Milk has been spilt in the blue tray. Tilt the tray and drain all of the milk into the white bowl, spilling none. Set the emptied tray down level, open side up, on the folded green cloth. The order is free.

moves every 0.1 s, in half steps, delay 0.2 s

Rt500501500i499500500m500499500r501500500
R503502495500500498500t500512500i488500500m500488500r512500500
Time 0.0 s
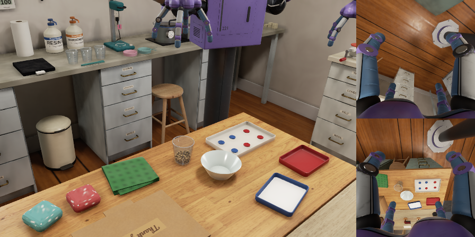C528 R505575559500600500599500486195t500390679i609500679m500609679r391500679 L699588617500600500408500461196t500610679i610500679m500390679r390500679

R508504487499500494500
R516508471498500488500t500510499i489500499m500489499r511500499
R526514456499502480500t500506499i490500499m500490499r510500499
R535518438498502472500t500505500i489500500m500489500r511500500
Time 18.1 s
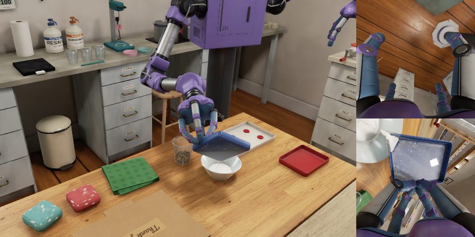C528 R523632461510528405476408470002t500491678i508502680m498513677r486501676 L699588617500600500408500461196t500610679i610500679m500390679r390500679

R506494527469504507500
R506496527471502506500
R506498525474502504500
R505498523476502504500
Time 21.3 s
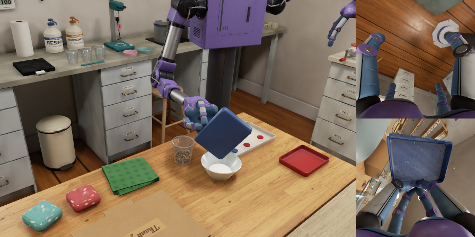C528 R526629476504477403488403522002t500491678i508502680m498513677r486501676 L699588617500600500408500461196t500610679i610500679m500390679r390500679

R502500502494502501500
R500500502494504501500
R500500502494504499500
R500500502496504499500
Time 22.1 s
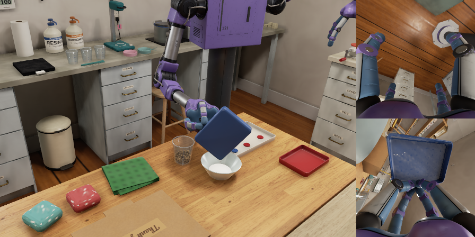C528 R527629477501472404490405528002t500491678i508502680m498513677r486501676 L699588617500600500408500461196t500610679i610500679m500390679r390500679

R501500504494500501500
R501500504
R503500504496500501500
R501500504494500501500
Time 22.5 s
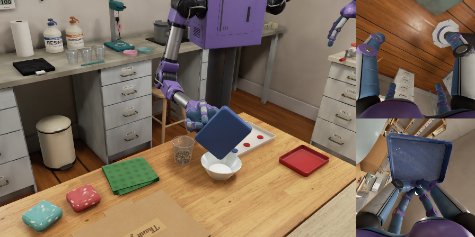C528 R527629478500468405491406532002t500491678i508502680m498513677r486501676 L699588617500600500408500461196t500610679i610500679m500390679r390500679

R501502504494502501500
R501500504496502501500
R503500504498500500500
hold
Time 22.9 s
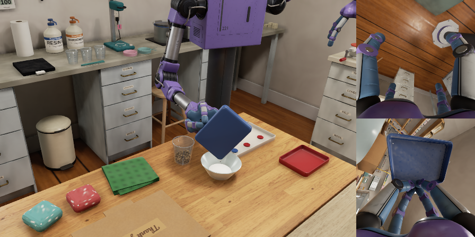C528 R527629478500465406492407535002t500491678i508502680m498513677r486501676 L699588617500600500408500461196t500610679i610500679m500390679r390500679

R500500500
hold
hold
hold
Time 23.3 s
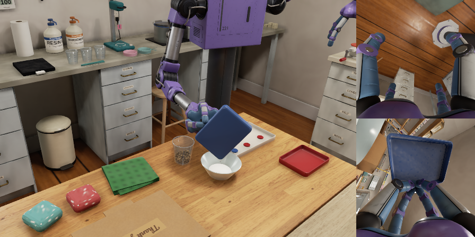C528 R527629479500464407492407536002t500491678i508502680m498513677r486501676 L699588617500600500408500461196t500610679i610500679m500390679r390500679

hold
hold
R497498494504500499500
R496498488510500497500
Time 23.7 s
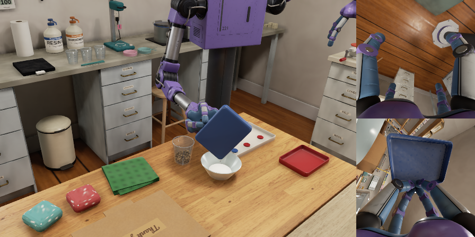C528 R527629479500464407492407536002t500491678i508502680m498513677r486501676 L699588617500600500408500461196t500610679i610500679m500390679r390500679

R496496484518498495500
R493496481521498495500
R493494479523498493500
R495498477523498493500
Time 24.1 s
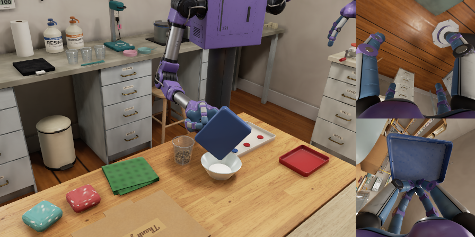C528 R526629477500471404490405529002t500491678i508502680m498513677r486501676 L699588617500600500408500461196t500610679i610500679m500390679r390500679

R496498476523498495500
R495500479523498495500r514489492
R495500479523496495500
R495500477525496492500
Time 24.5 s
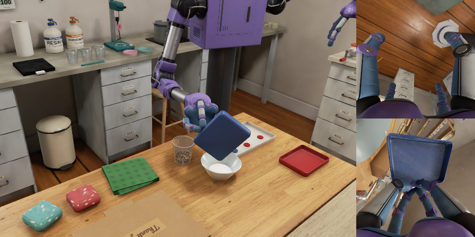C528 R525629472500487401486402513002t500491678i508502680m498513677r486501676 L699588617500600500408500461196t500610679i610500679m500390679r390500679

R496502472527498492500
R496506472529498494500
R492506471533496493500
R489510467537496491500
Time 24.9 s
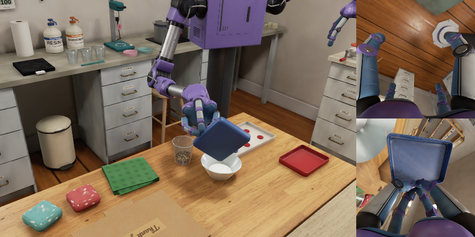C528 R524630467502505400480402495002t500491678i508502680m498513677r486501676 L699588617500600500408500461196t500610679i610500679m500390679r390500679

R484512462541496490500
R472514458543494492500
R453512454543494492500
R436512453545494491500
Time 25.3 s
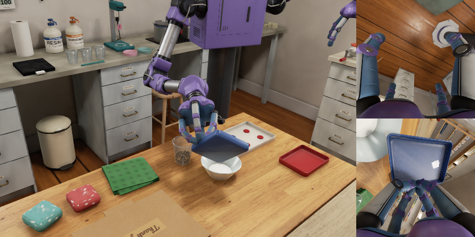C528 R521633460506529405475408470002t500491678i508502680m498513677r486501676 L699588617500600500408500461196t500610679i610500679m500390679r390500679

R427512454543496492500
R415512458541496492500
R408514463540496494500
R403516472540496494500
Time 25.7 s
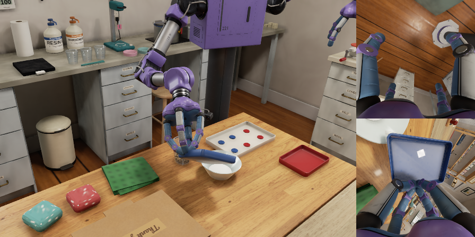C528 R509637451512557418472423443002t500491678i508502680m498513677r486501676 L699588617500600500408500461196t500610679i610500679m500390679r390500679

R402518482538496494500
R400520493536496495500
R400524505534496495500
R402528519532498495500
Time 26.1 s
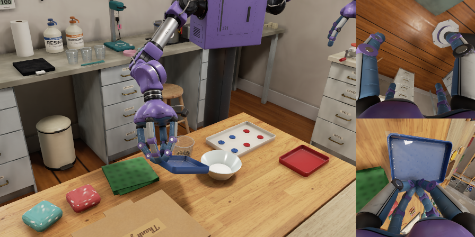C528 R489641446517576438471444423002t500491678i508502680m498513677r486501676 L699588617500600500408500461196t500610679i610500679m500390679r390500679

R405530528532498497500
R409532538530498498500
R415532543526498498500
R424526546516498500500
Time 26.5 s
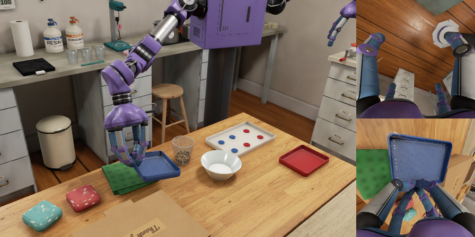C528 R468647450522588458471465411002t500491678i508502680m497513677r486501676 L699588617500600500408500461196t500610679i610500679m500390679r390500679

R437518542508500501500
R454512533504500501500
R473506520
R489502510
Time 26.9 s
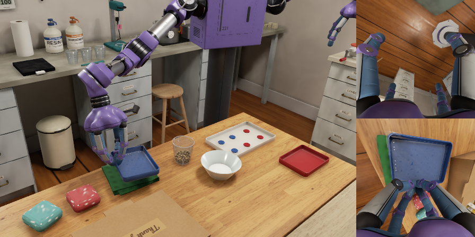C528 R452653460524592470472477407002t500491678i508502680m497513677r486501676 L699588617500600500408500461196t500610679i610500679m500390679r390500679

hold
hold
R500502500
R500508500
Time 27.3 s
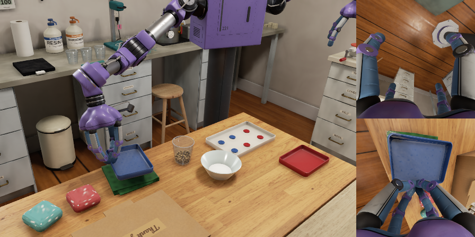C528 R449654463523593471472477407002t500491678i508502680m497513677r486501676 L699588617500600500408500461196t500610679i610500679m500390679r390500679

R498516500502500498500
R498524498
R498528498500498498500
R500526500500498498500
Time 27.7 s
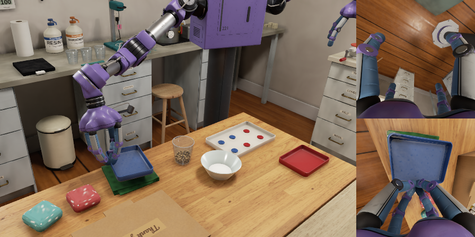C528 R448656463524593471472478407002t500491678i508502680m497513677r486501676 L699588617500600500408500461196t500610679i610500679m500390679r390500679

R500522500
R502514500
R500508500
hold
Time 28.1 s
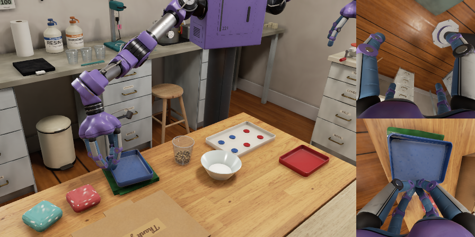C528 R448661463525592472472479406002t500491678i508502680m497513677r486501676 L699588617500600500408500461196t500610679i610500679m500390679r390500679

hold
hold
hold
R500502500t500511493i475501482m504489493r507496496
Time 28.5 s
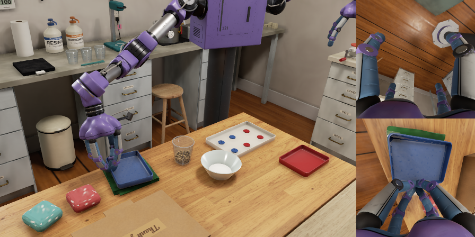C528 R448662463525592471472479406002t500491678i508502680m497513677r486501676 L699588617500600500408500461196t500610679i610500679m500390679r390500679

Rt500501500i499500500m500499500r501500500
Rt500498500i502500500m500502500r498500500
R500500500t500496500i504500500m501504500r496499500
R500498500t500489500i518499501m502511500r488499500
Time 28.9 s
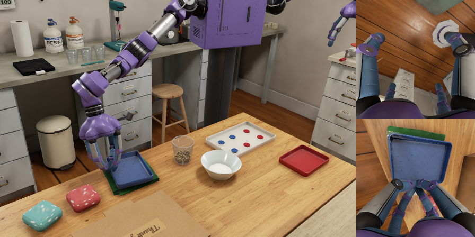C528 R448662463525592471472479406003t500491678i509502680m497514677r486502677 L699588617500600500408500461196t500610679i610500679m500390679r390500679

R500496500t500474500i524499499m503527501r473498501
R500492500t500465500i529499499m502533501r468499502
R500488500t500464498i522499498m501521501r479499502
R500480500t500475498i513499499m501508501r493500501
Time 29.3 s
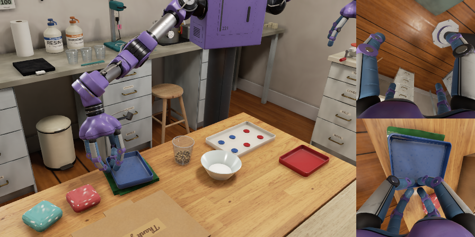C528 R448662463525592471472479406026t500479678i523501680m498525677r474501677 L699588617500600500408500461196t500610679i610500679m500390679r390500679

R500470500t500488499
R497454505t500506502
R493442507t500511503m500499500
R491432509t500510502
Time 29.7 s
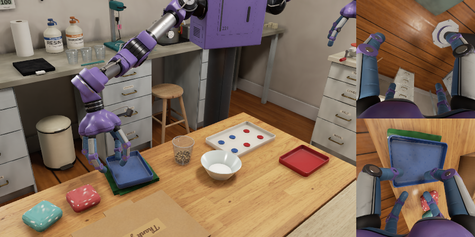C528 R448658463525592471472479406083t500443676i544500679m500546679r455500679 L699588617500600500408500461196t500610679i610500679m500390679r390500679

R491432509t500505501
R491436509
R493446509
R495460507
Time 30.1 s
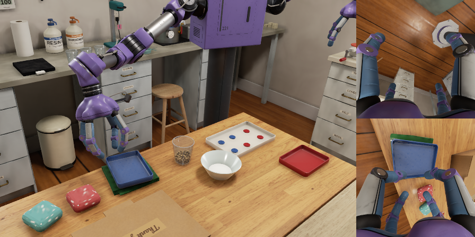C528 R447644464525592471472478406071t500454679i545500679m500545679r455500679 L699588617500600500408500461196t500610679i610500679m500390679r390500679

R496474503
R498486500
hold
R500500500
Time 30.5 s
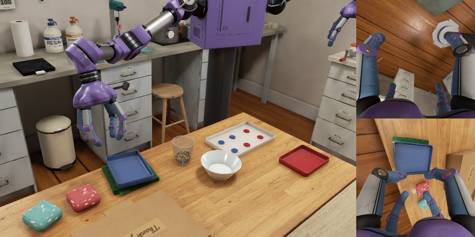C528 R446635466525592471472478406070t500455679i545500679m500545679r455500679 L699588617500600500408500461196t500610679i610500679m500390679r390500679

hold
hold
hold
hold
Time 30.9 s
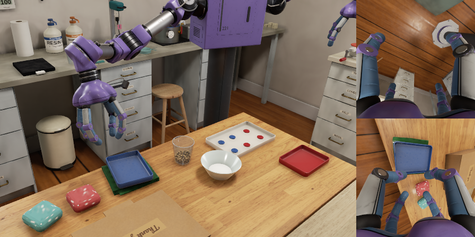C528 R445634466525592471472479406070t500455679i545500679m500545679r455500679 L699588617500600500408500461196t500610679i610500679m500390679r390500679

hold
hold
hold
hold
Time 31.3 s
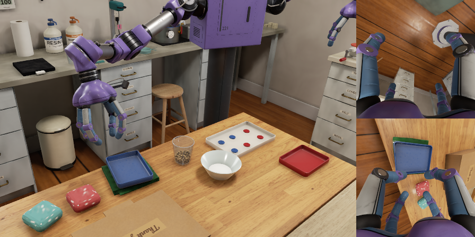C528 R445634466525592471472479406070t500455679i545500679m500545679r455500679 L699588617500600500408500461196t500610679i610500679m500390679r390500679

hold
hold
hold
hold
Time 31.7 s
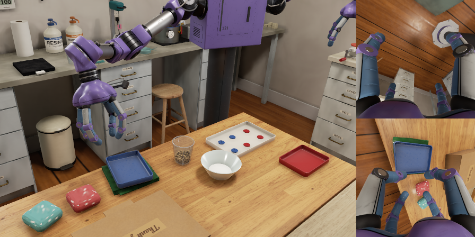C528 R445634466525592471472479406070t500455679i545500679m500545679r455500679 L699588617500600500408500461196t500610679i610500679m500390679r390500679

hold
hold
hold
hold
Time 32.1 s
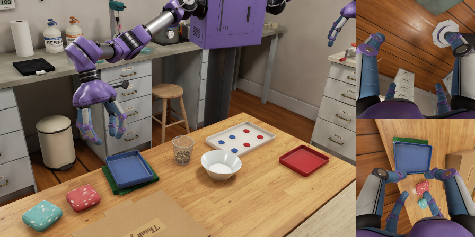C528 R445634466525592471472479406070t500455679i545500679m500545679r455500679 L699588617500600500408500461196t500610679i610500679m500390679r390500679

done
